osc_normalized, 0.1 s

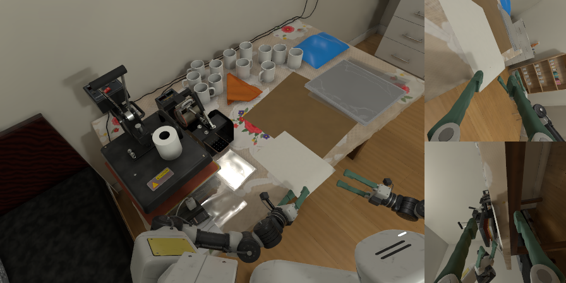R 679 -166 752, 42 91 0, 1 0 -100, 84. L 556 39 816, 81 -47 -36, -6 -66 75, 55. Camera 95 205 1779, 57 19 -80, 17 -98 -11

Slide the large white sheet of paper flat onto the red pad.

[0.028, 0.044, 0.006, 0.000, 0.000, 0.014, -0.24, -0.015, -0.007, -0.019, -0.075, -0.017, 0.050, 0.08]
